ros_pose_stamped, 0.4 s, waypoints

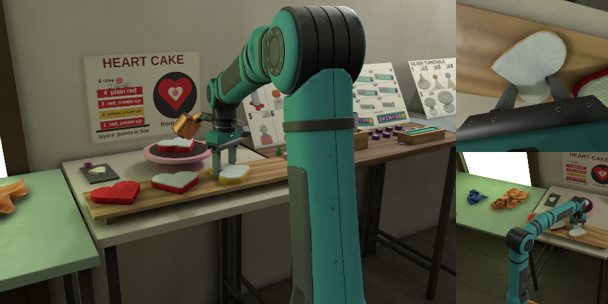R 711 -155 48, 0 0 -100, -41 91 0, 58. Camera -282 360 460, 84 -45 -30, -47 -88 -1
pose: {position: {x: 0.7107, y: -0.1545, z: 0.0476}, orientation: {x: -0.212, y: 0.977, z: 0.001, w: 0.001}}
gripper: {position: 0.0580}

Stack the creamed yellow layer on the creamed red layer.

pose: {position: {x: 0.7101, y: -0.1544, z: 0.0730}, orientation: {x: -0.212, y: 0.977, z: 0.001, w: 0.001}}
gripper: {position: 0.0572}
